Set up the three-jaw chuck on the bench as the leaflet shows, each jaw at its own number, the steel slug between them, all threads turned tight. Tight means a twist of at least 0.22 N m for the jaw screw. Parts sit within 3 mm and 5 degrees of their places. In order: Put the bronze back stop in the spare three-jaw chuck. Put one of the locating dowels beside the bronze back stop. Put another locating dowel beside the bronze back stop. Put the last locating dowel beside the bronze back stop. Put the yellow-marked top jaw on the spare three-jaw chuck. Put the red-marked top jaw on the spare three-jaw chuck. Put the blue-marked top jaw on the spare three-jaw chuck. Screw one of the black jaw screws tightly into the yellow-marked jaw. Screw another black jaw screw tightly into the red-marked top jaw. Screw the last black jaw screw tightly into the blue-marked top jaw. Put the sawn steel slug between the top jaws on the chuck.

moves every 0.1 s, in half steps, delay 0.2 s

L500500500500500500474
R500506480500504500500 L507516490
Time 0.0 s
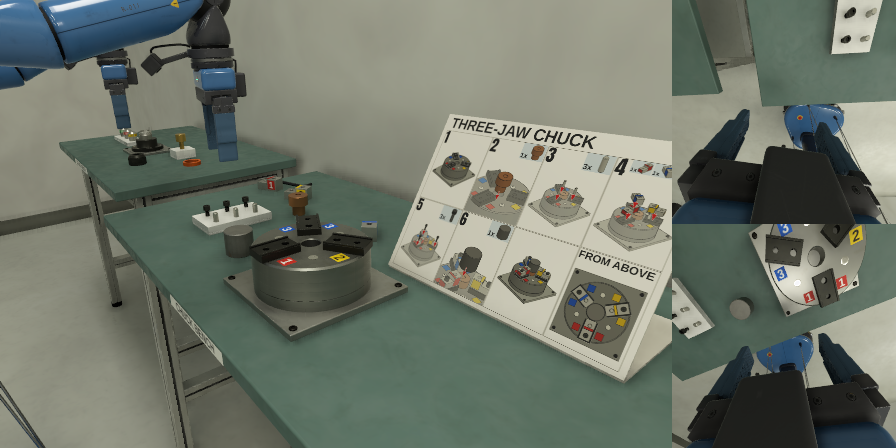C521 R454545442500600500540500408094e391495394 L376545530500600500540500408094e321512477

R502516451500510500500 L520544477
R503530422500516500500 L532572464500502500500
R504538398500522500500 L540592453
R505542386500524500500 L544600448500502500500
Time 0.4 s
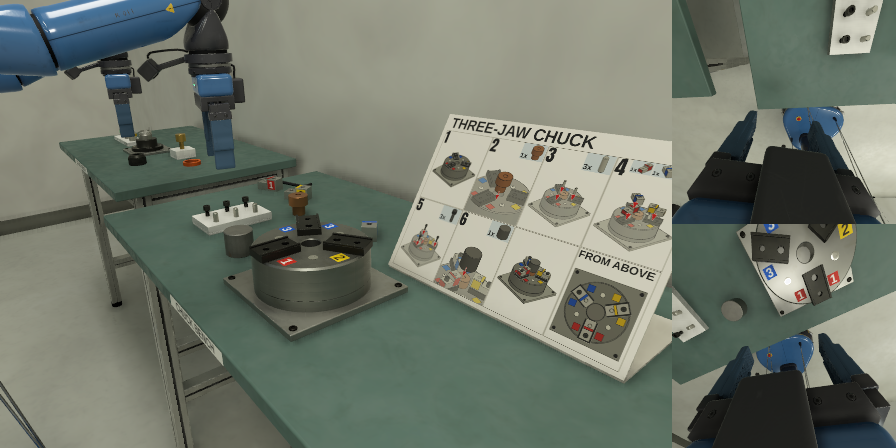C521 R455548432500600500533500406094e388499388 L381554525500600500539500408068e321512475

R505542386500524500500 L544602448
R505542386500524500500 L538592456501502498500
R504544388500526500500 L531572466
R504542388498526499500 L521544478
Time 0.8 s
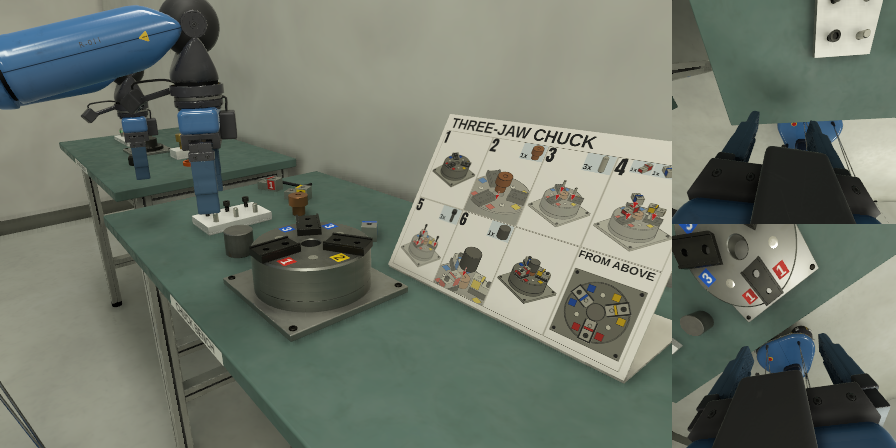C521 R456558406500600501515501401094e383506376 L390576514499600500538501407068e323512472

R504542388497524500500
R503536402500520500500 L501502498498500499500
R502528421500516500500
R502516451498510499500
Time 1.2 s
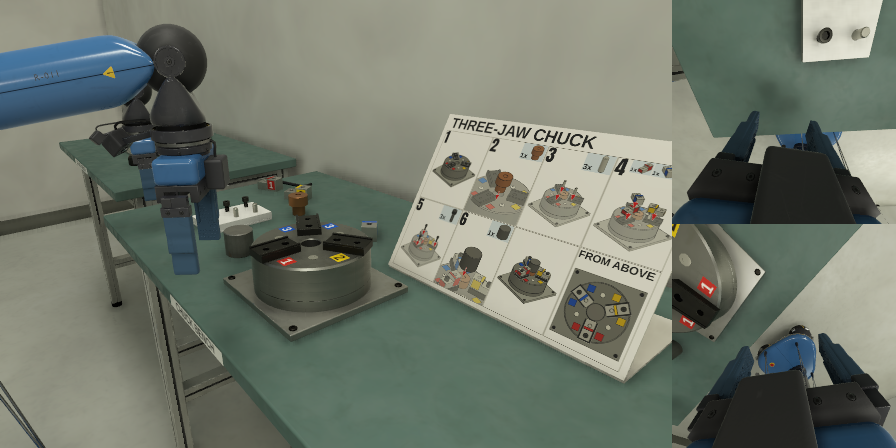C521 R457567383500600501496501400094e379509367 L393582512500600500538500407068e324512472

R502506481
hold
hold
hold
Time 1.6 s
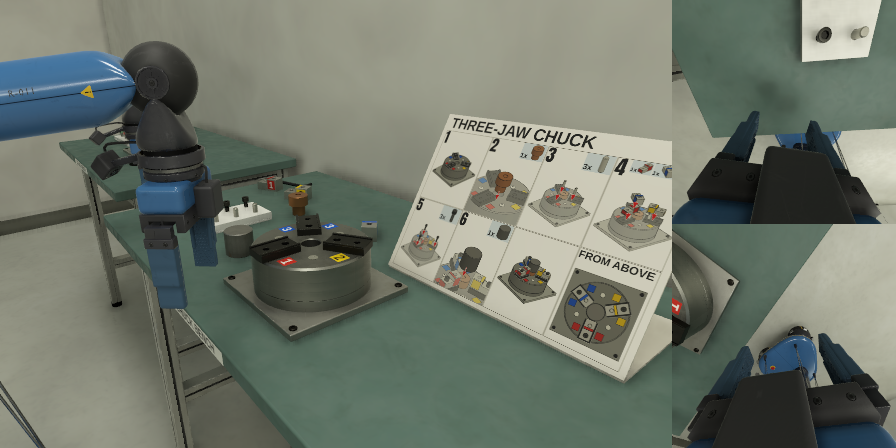C521 R458569376500600500492500400094e378509364 L393582512500600500538500407068e324512472

hold
hold
B502500500
B506500499
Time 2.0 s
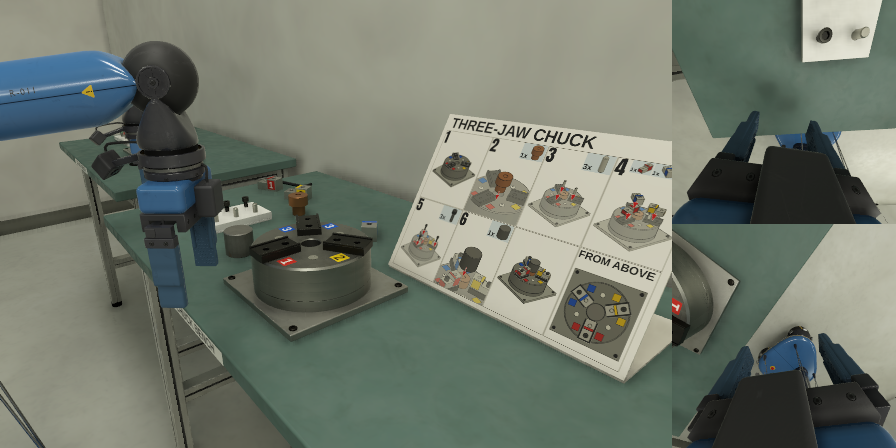C521 R458569376500600500492500400094e378509365 L393582512500600500538500407068e324512472

B510500498
B513500497
B516500497
L502500501 B520500496
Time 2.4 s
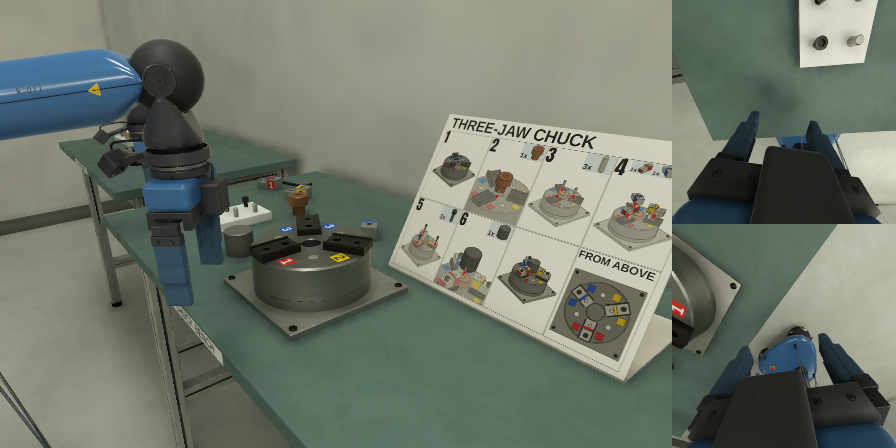C521 R461569377501600500491500400094e382509366 L397582513500600500537500407068e328512473

B523500495
B525500495
B527500495
B530499494
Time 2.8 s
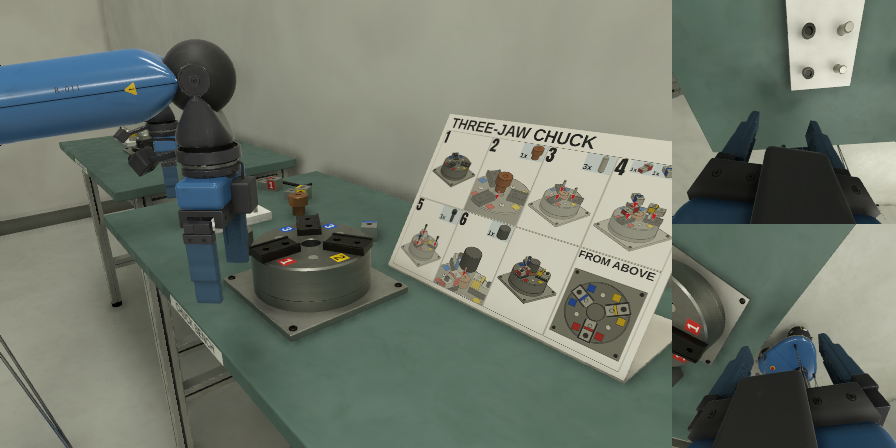C521 R470569379500600500490500401094e390509369 L407582515500600500536500407068e338512477

B532499493
B534500493
B535500494
B535500493
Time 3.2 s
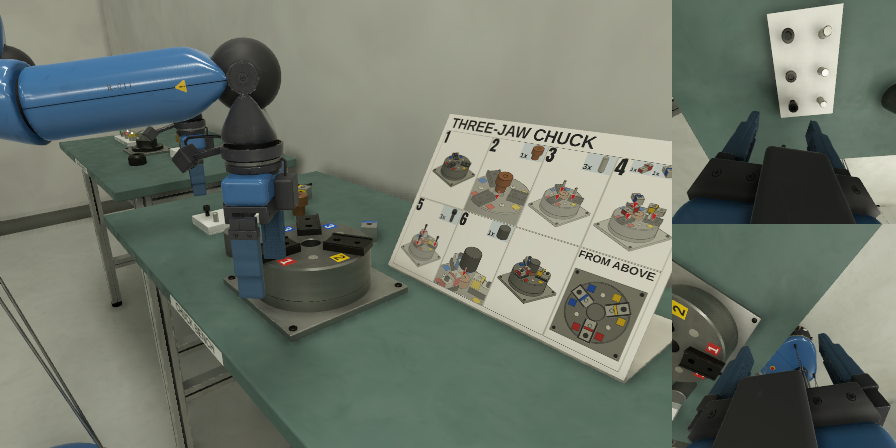C521 R482569381500600500488500401094e403509372 L423582519500600500534500406068e353512482

B535500493
B535500493
B535499493
B534500493
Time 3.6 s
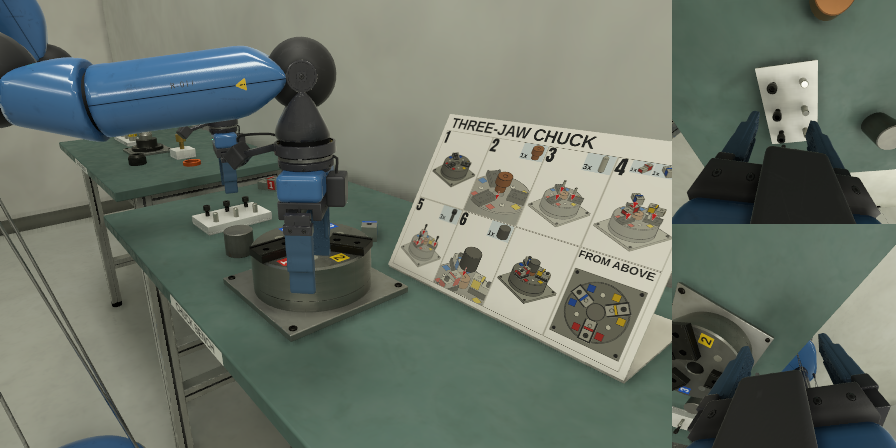C521 R497569383500600500486500401094e417509376 L440582522500600500532500405068e369512487

B533500494
B532500494
B530500494
B527500494
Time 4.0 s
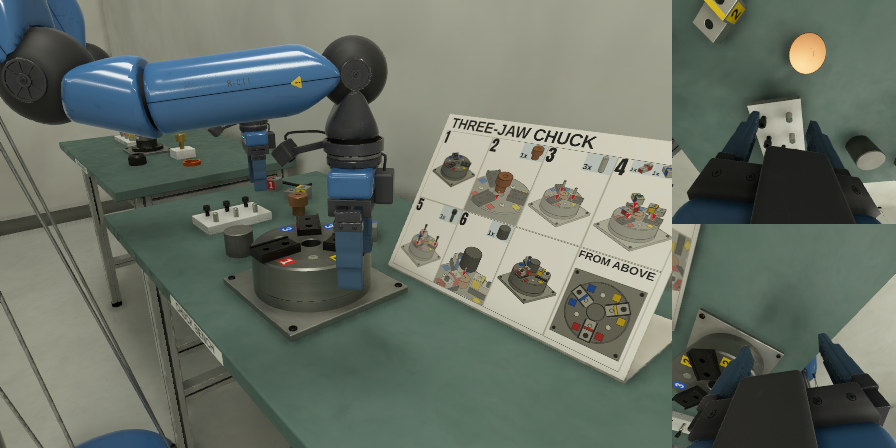C521 R510569385500600500484500401094e430509380 L457582525500600500530500405068e385512491

B524499495
B522500496
B519500497
B515500497
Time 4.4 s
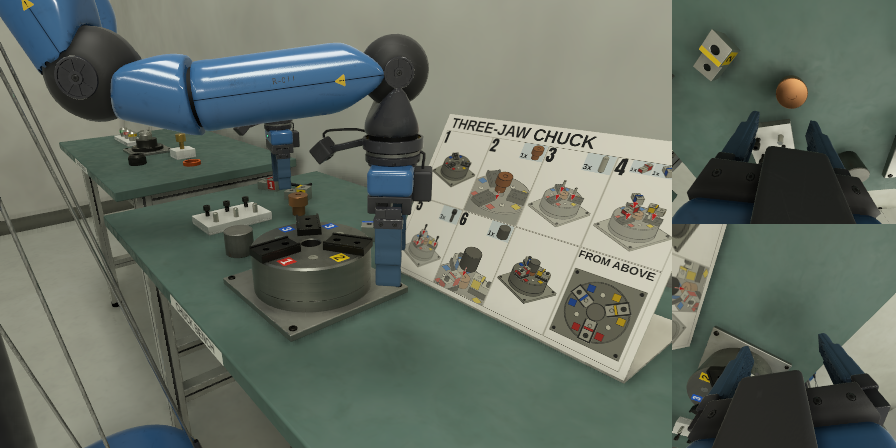C521 R520569386500600500482500402094e440509382 L469582527500600500529500404068e397512494

B512500497
B509500498
B505500499
hold
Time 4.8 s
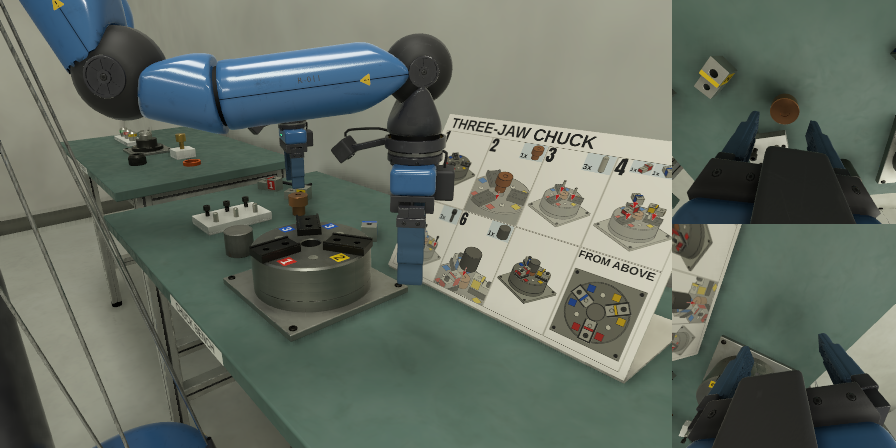C521 R525569387500600500481500402094e445509383 L475582528500600500528500404068e403512496

hold
L496516499
L494534501
L496540502
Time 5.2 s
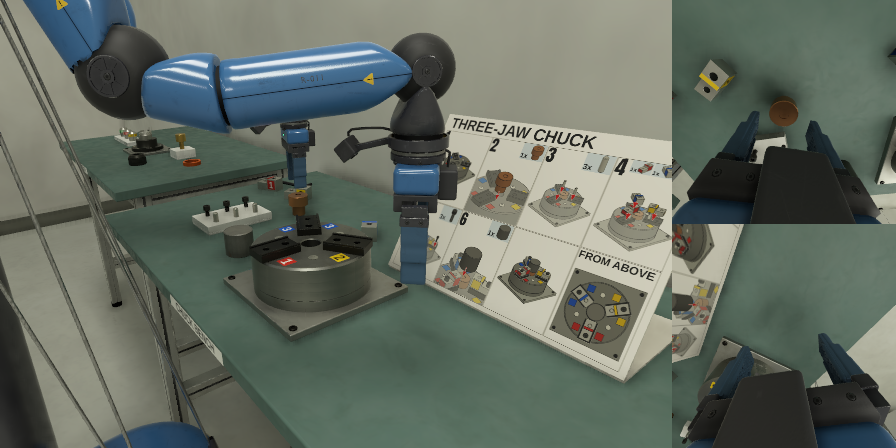C521 R525569387500600500481500402094e445509383 L475584528500600500528500404068e403512496

L499536502
L500522500
hold
hold
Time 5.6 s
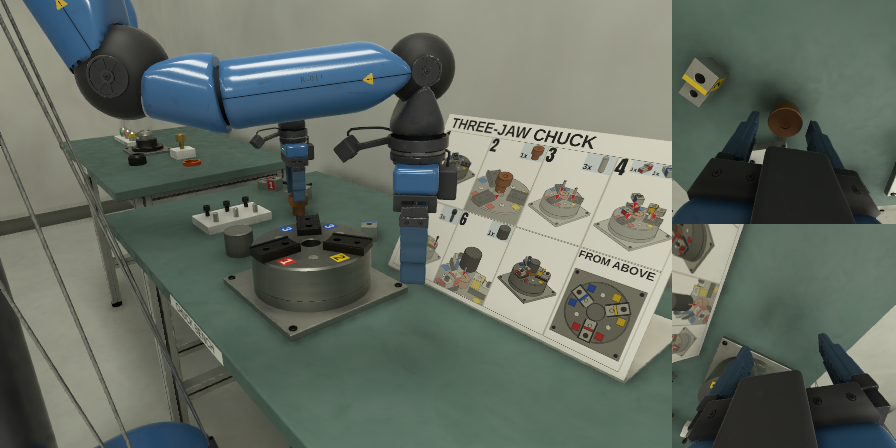C521 R526569387500600500481500402094e445509383 L475591528500600500528500404068e404511497

L498498499500500500463
hold
hold
hold
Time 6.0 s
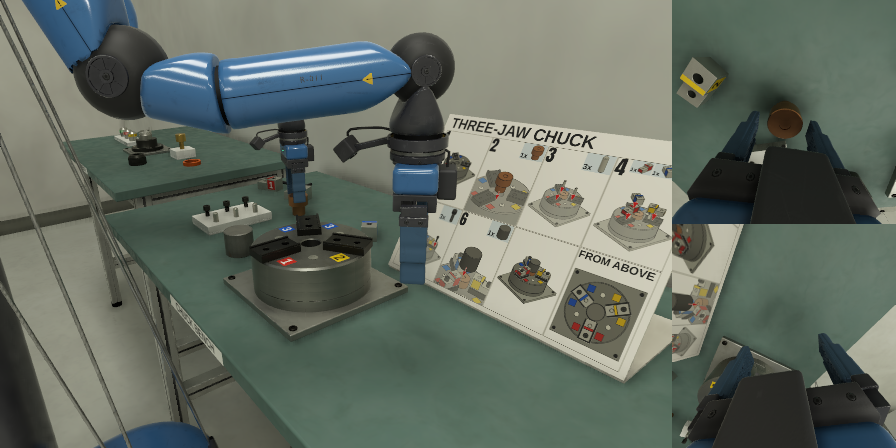C521 R525569387500600500481500402094e445509383 L474591528500600500528500404068e404511497

hold
hold
hold
hold
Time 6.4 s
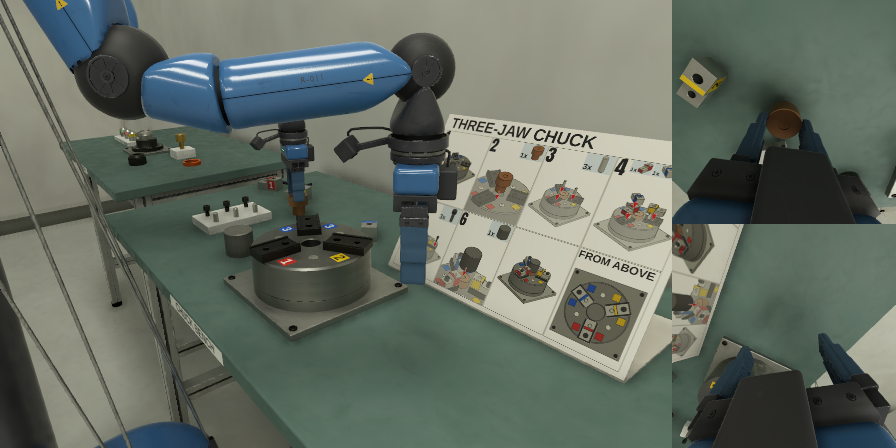C521 R525569387500600500481500402094e445509383 L474591528500600500528500404047e404511496

L501466498
L502434491500502500500
L506420465501508498500
L509420432500516500500
L515438404500524500500
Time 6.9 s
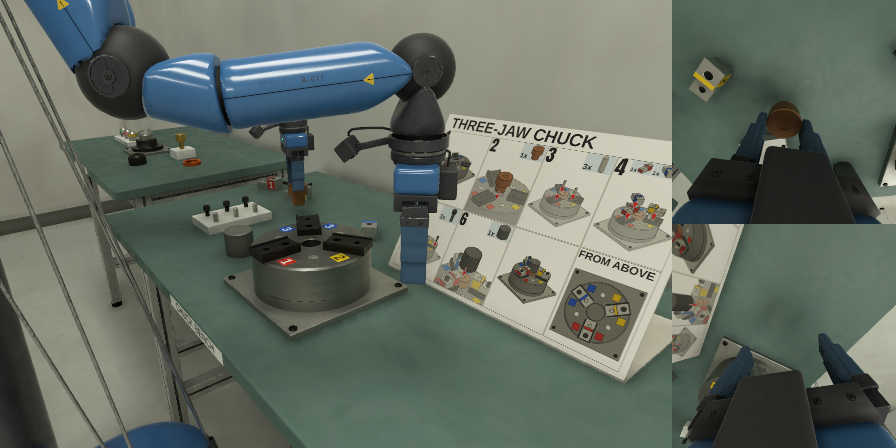C521 R526569387500600500481500402094e445509383 L475580525500600500525500403047e401512494

L517462388500528500500
L517472380500528500500
L518472379498528499500
L518474379498528499500
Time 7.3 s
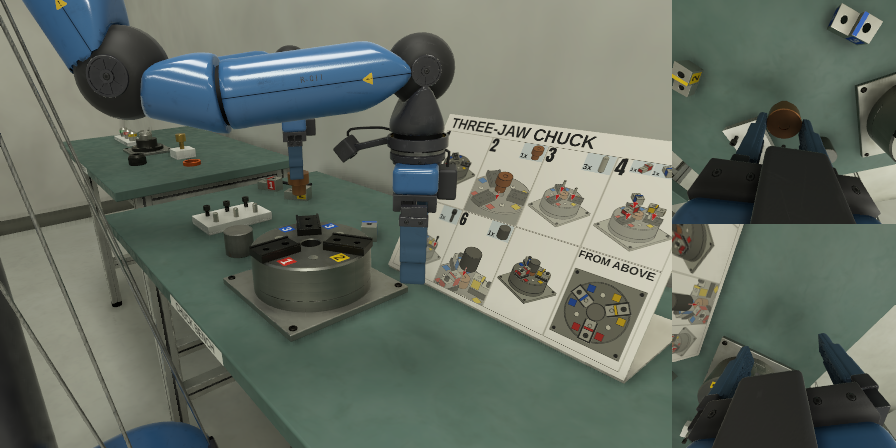C521 R525569387500600500481500402094e445509383 L478571501500600501505501400047e400513488

L518472379498528499500
L517474378498530499500
L517476378500530500500
L518484376500530500500
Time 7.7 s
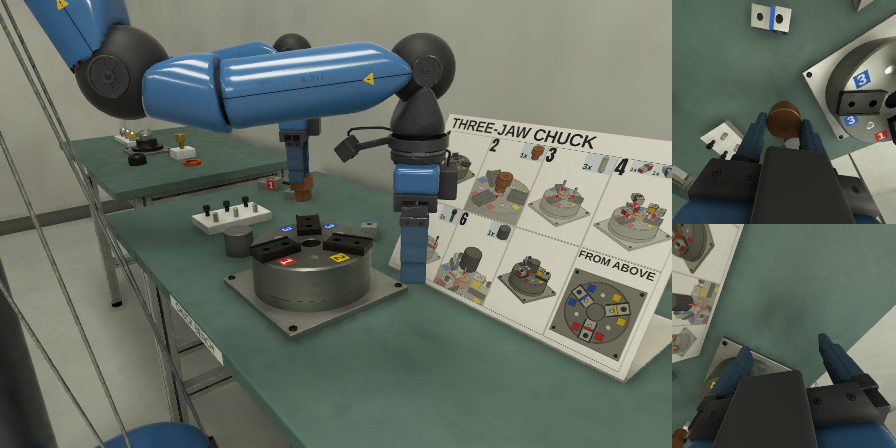C521 R526569387500600500481500402094e445509383 L482566475500600500483500401047e403512482

L519490377498528499500
L517494380498528499500
L517494388498528499500
L513500412498520499500
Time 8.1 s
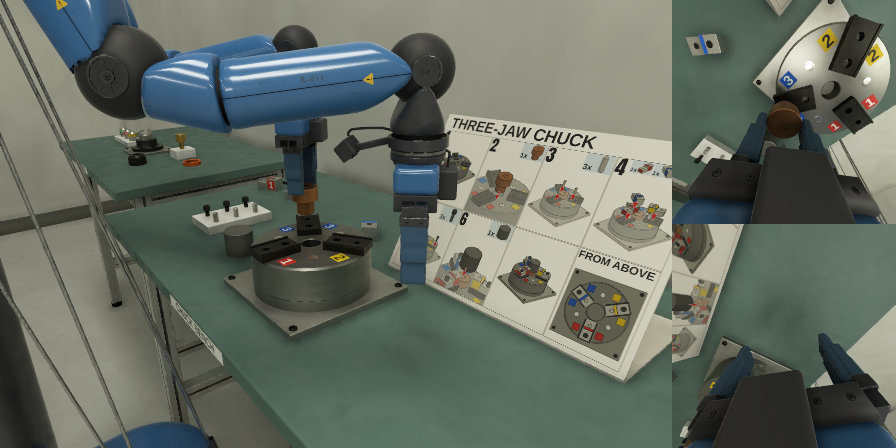C521 R526569387500600500481500402094e445509383 L486564448500600500462500407047e411509474

L509506444498512499500
L505504474
L500498493500502500500
hold
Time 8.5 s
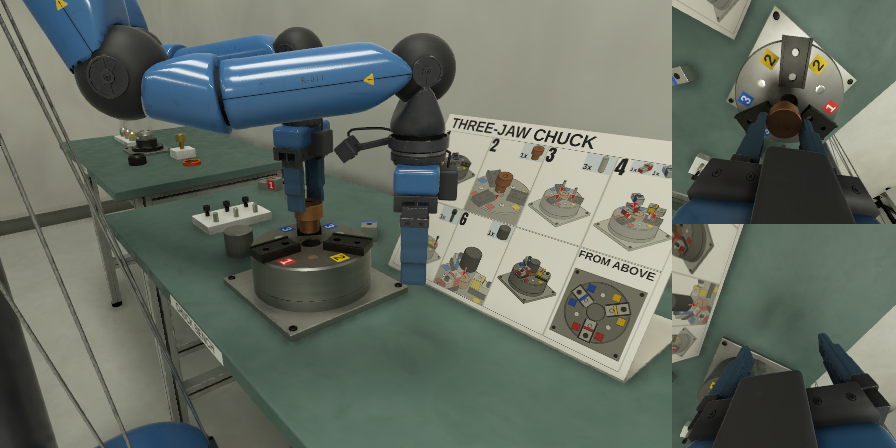C521 R526569386500600500481500402094e445509383 L488566434500600500452500412047e416506468

hold
hold
hold
L500498497
L501502496
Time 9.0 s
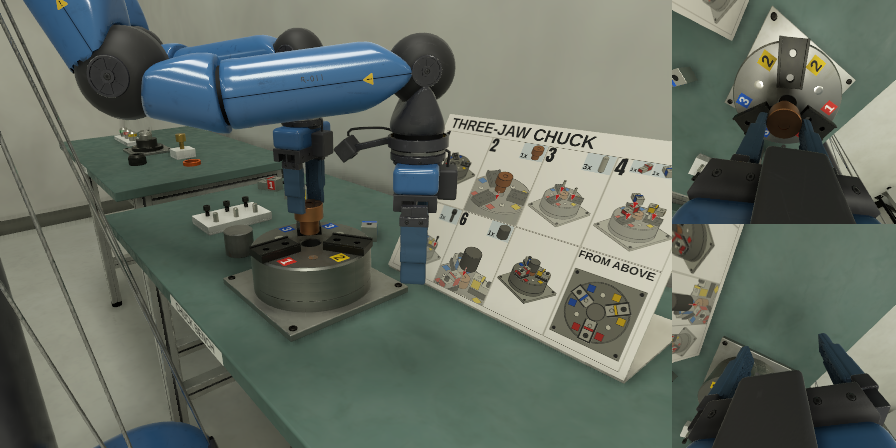C521 R526569387500600500481500402094e445509383 L488566434500600500452500412047e416506468

L501506496
L501506496498500499500
L501506496
L500506497
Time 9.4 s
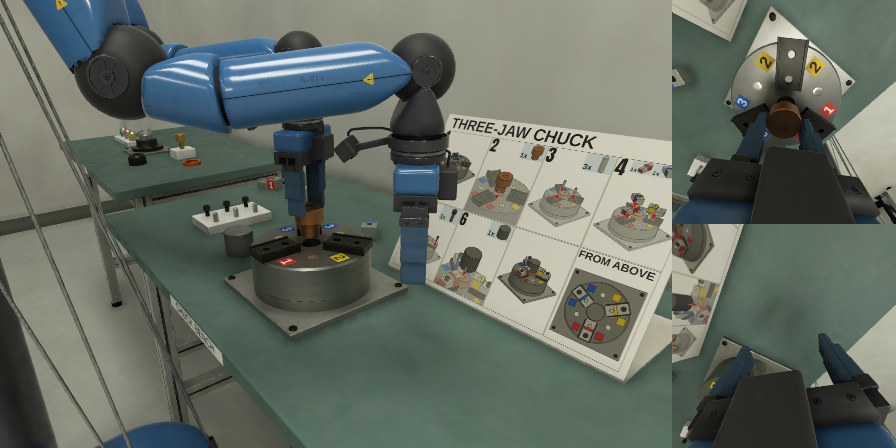C521 R526569387500600500481500402094e445509383 L489567433500600500452500412047e416506467

L500504497500502500500
L500506497
L498508499
L497506500
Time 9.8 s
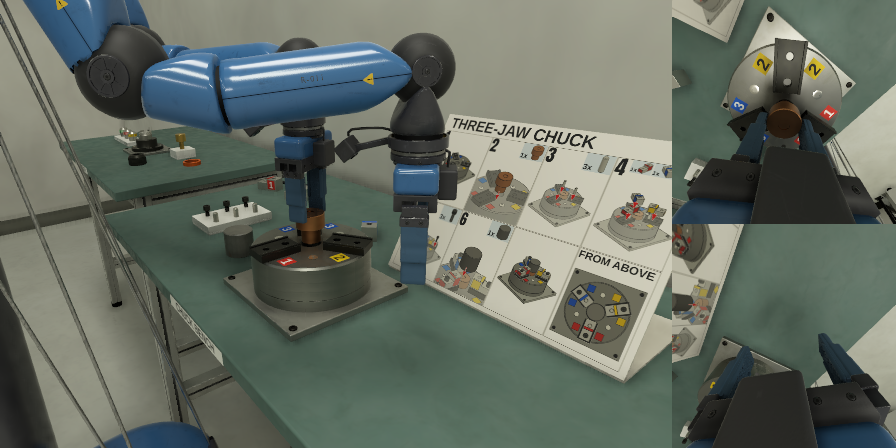C521 R526569387500600500481500402094e445509383 L489570433500600500451500413047e417506467

L500508500
L500512500
L501508498
L500506500
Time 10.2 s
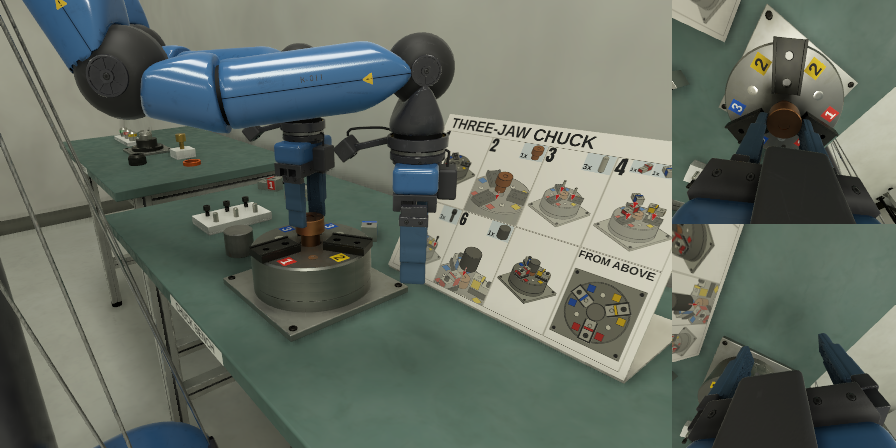C521 R525569387500600500481500402094e445509383 L489572433500600500451500413047e417505467

L498506499
L498506499
L500506500
L501506498
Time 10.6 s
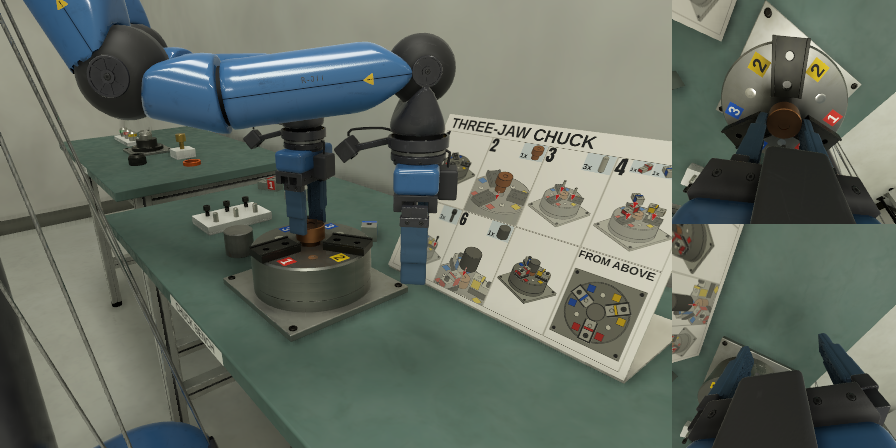C521 R526569387500600500481500402094e445509383 L489575433500600500451500413047e417505467

L501506498
hold
L500500500
hold
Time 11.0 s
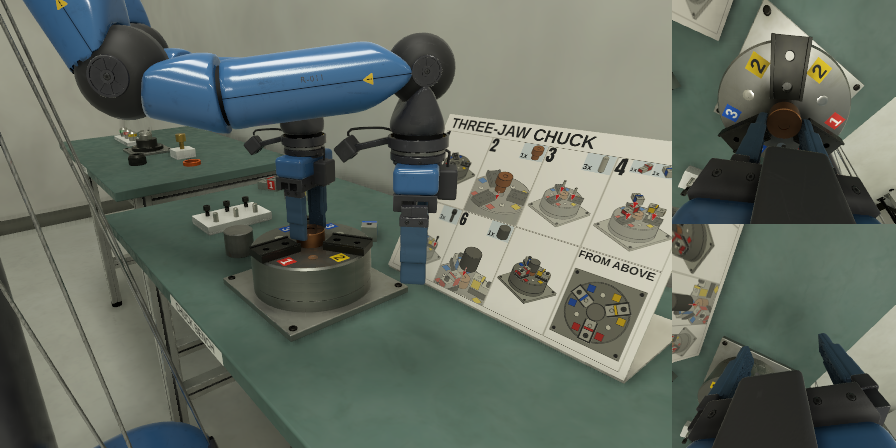C521 R525569387500600500481500402094e445509383 L489576433500600500451500413047e417505467

hold
L500500500500500500513
L501498498
hold
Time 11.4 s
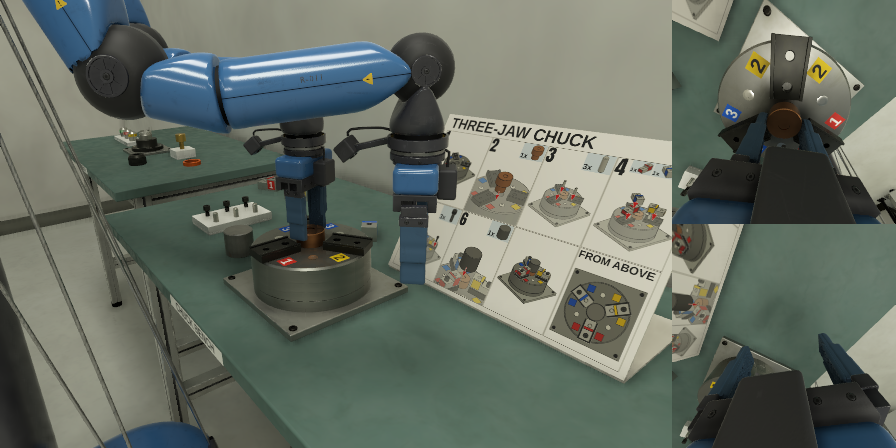C521 R525569387500600500481500402094e445509383 L489576433500600500451500413047e417505467

hold
hold
hold
hold
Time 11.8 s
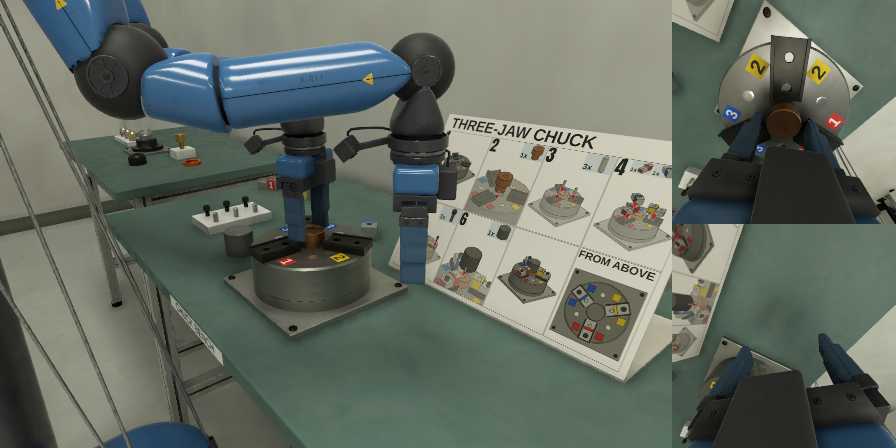C521 R526569387500600500481500402094e445509383 L489576433500600500451500413060e418505466

L495476506500498500500
L492458514500496500470
L483474540500488500500
L470498567500480500500
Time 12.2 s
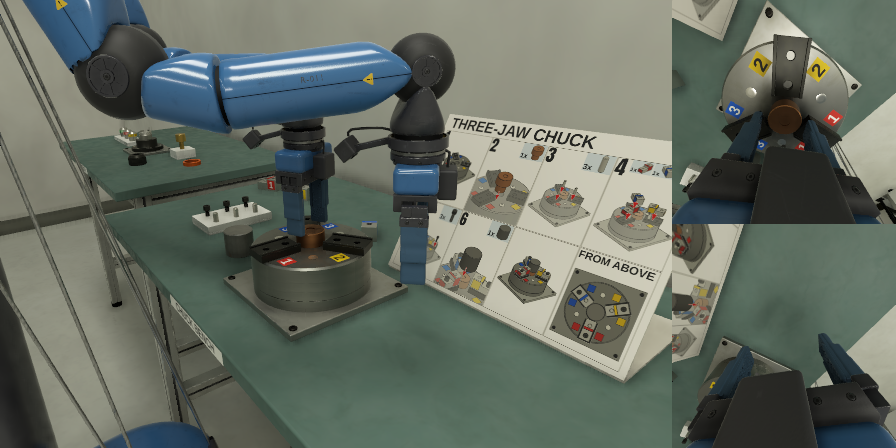C521 R526569387500600500481500402094e445509383 L488572434500600500453500412060e416506468

L459512592500474500500
L455516604500468500500
L453516607500468500500
L453516607502468501500
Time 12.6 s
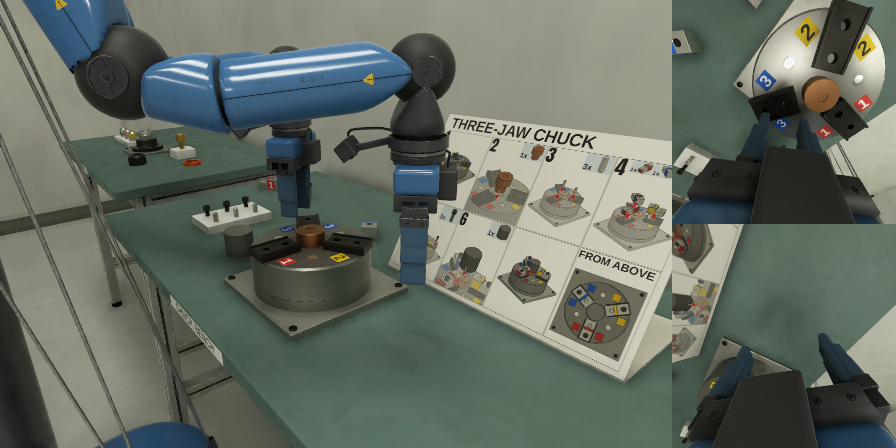C521 R525569387500600500481500402094e445509383 L480573453500600499471499404030e403512477

L454518605502468501500
L454520605502468501500
L454520605502468501500
L454520605500468500500
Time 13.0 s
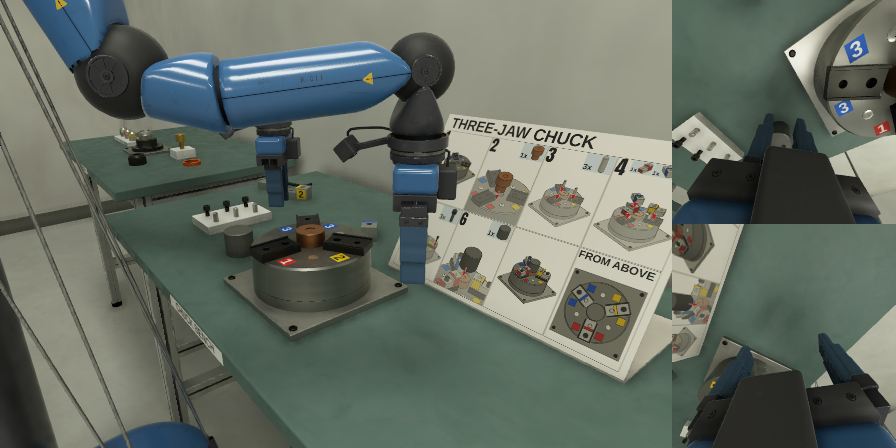C521 R525569387500600500481500402094e445509383 L469577476500600499495499400030e390515484

L454520605500468500500
L454520608503468500500
L454520608503468500500
L457518600502470501500
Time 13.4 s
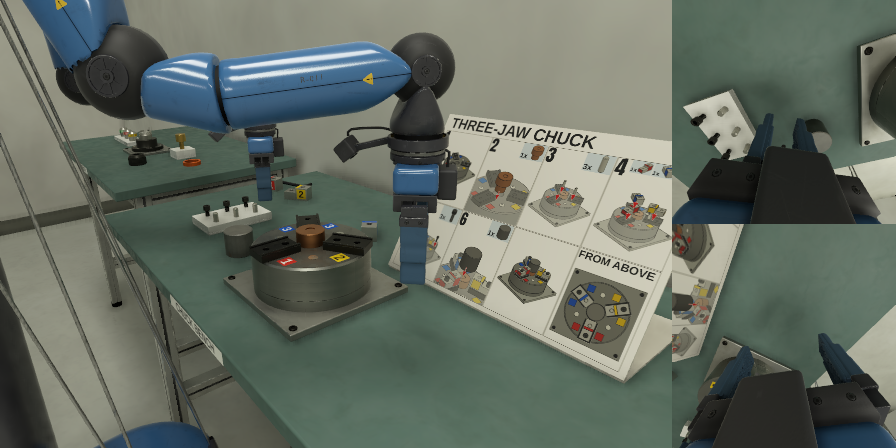C521 R525569387500600500481500402094e445509383 L459581500500600499520499402030e380516485

L463516582502476501500
L473512562502482501500
L486506535502490501500
L498502513
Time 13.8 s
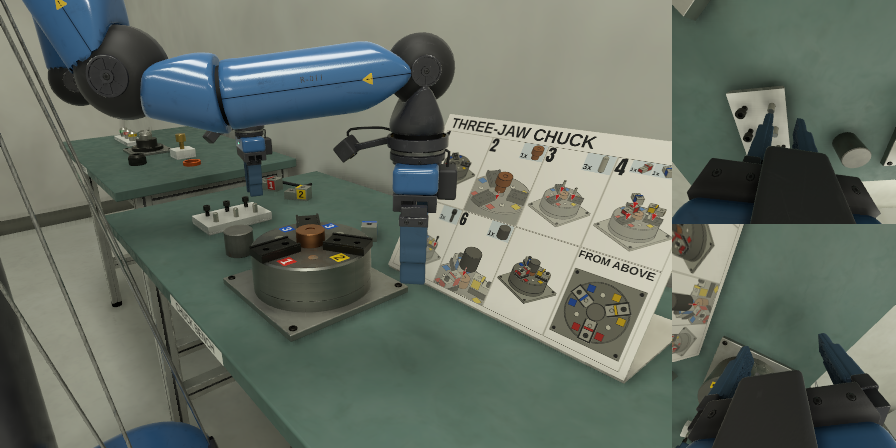C521 R525569387500600500481500402094e445509383 L450585518500600498539498408030e379516485

hold
L500500500503500500500
hold
hold
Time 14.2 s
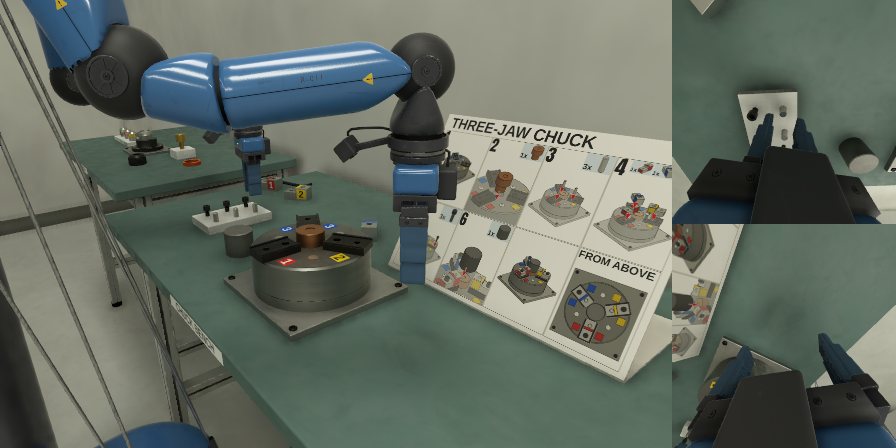C521 R525569387500600500481500402094e445509383 L450585520500600500540500408030e379516485

L500518500
L502536501
L502542501
L502538501
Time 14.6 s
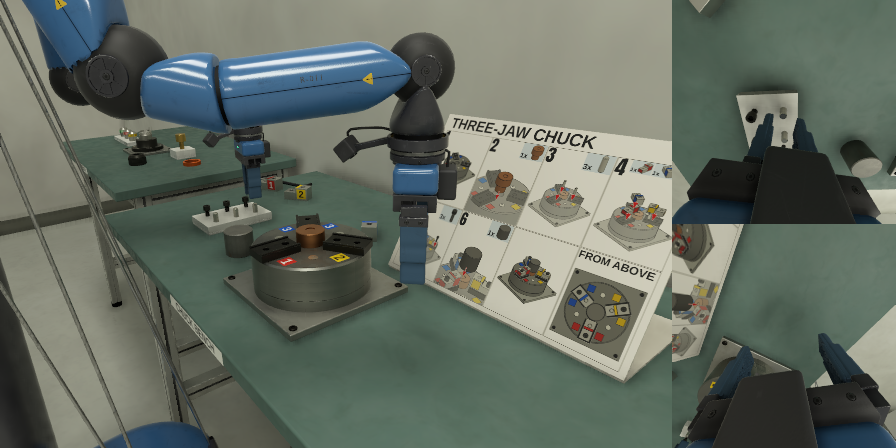C521 R525569387500600500481500402094e445509383 L450589520500600500540500408030e380516485

L500522500500500500500
hold
hold
L500498500500500500470
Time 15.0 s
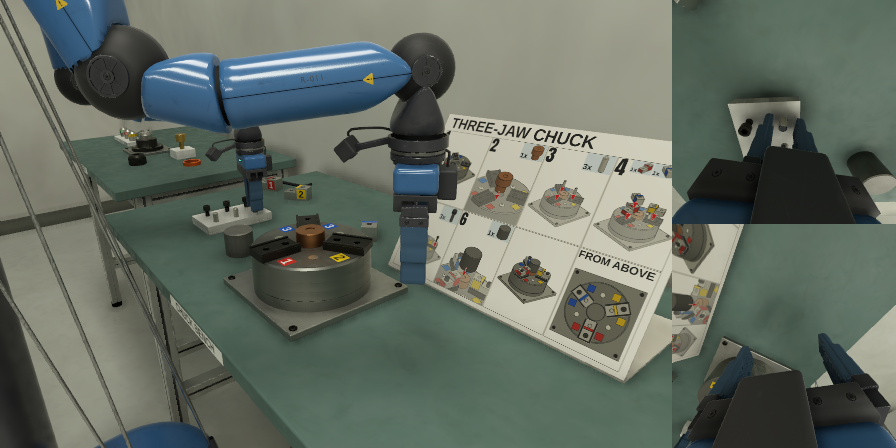C521 R526569387500600500481500402094e445509383 L450595520500600500540500408030e381516486

hold
hold
hold
hold
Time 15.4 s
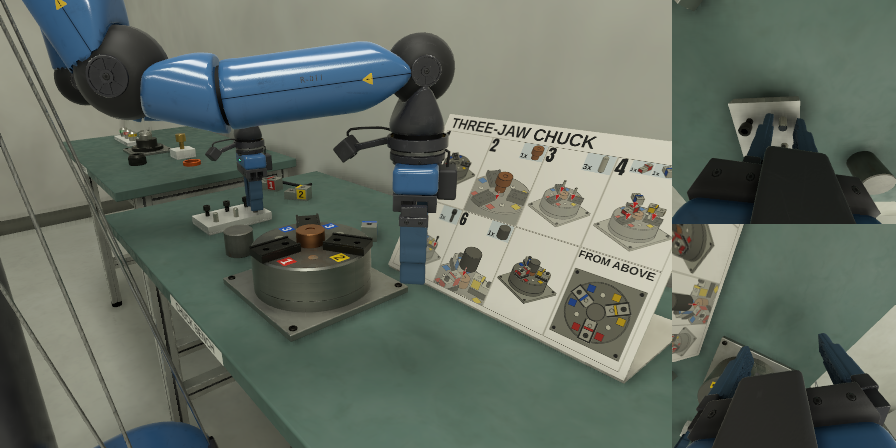C521 R525569387500600500481500402094e445509383 L450594520500600500540500408023e381516486

hold
hold
hold
L500468500
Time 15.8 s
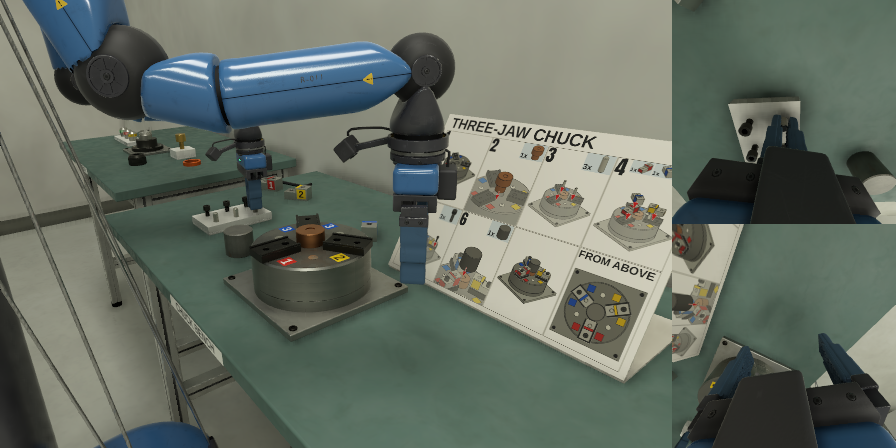C521 R525569387500600500481500402094e445509383 L450594520500600500540500408010e381516486

L502436494500502500500
L512430474500508500500
L526440449499514502500
L540456423499520502500
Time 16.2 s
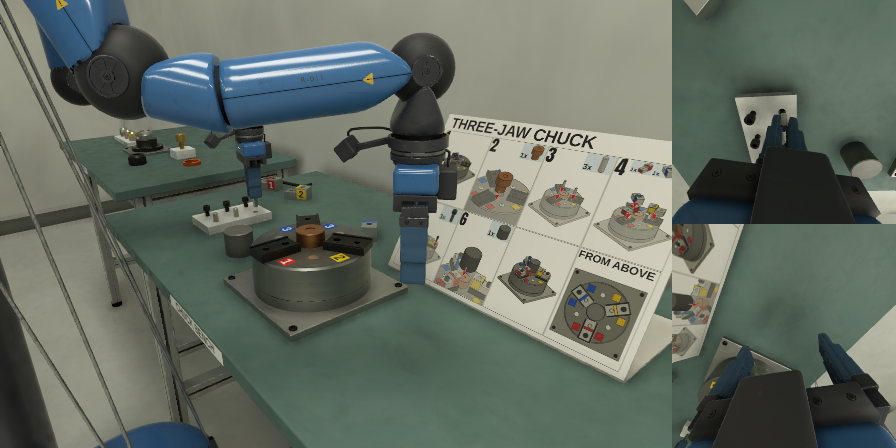C521 R525569387500600500481500402094e445509383 L452583518500600500537500407010e379516485

L552472404500526500500
L556478395500530500500
L557478393497532500500
L556480395497530500500
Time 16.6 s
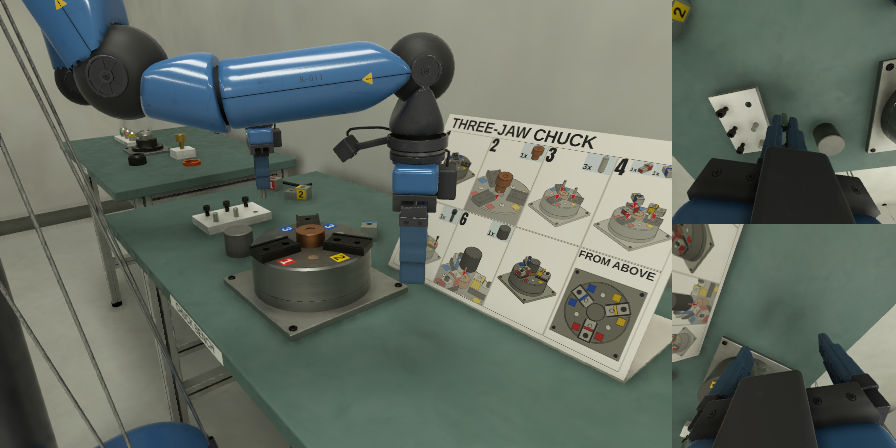C521 R525569387500600500481500402094e445509383 L462576498500600501519501402010e383516486

L556480395498530499500
L556478395498530499500
L556478395497530500500
L557480393499530502500
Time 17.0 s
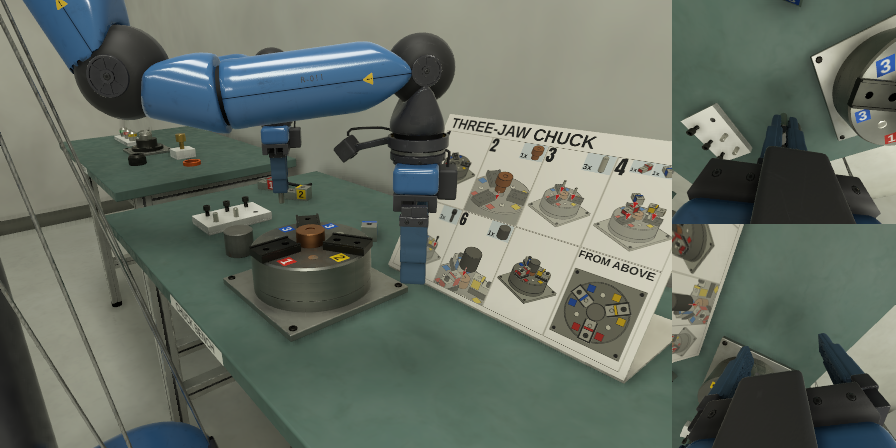C521 R525569387500600500481500402094e445509383 L475571475500600500496500400010e395514483

L557482393500530500500
L557484393498530499500
L556486392498530499500
L556492395498530499500
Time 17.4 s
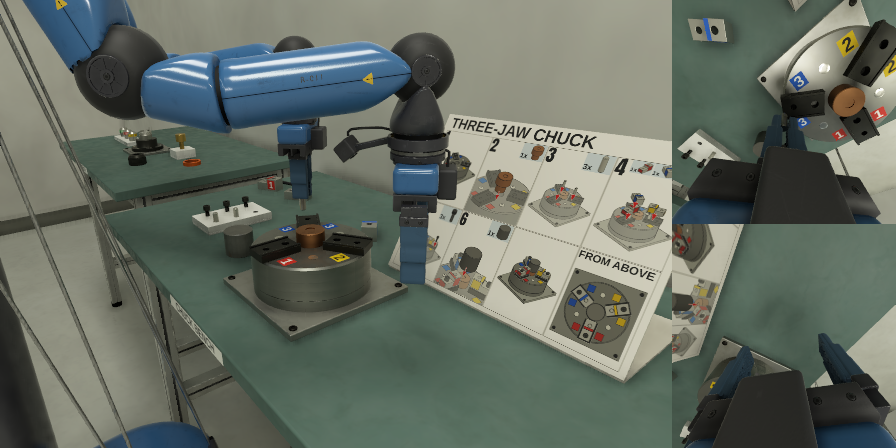C521 R526569387500600500481500402094e445509383 L488567451499600500473500404010e412509475

L553498402498528499500
L541512426498522499500
L526524452498514499500
L511518478
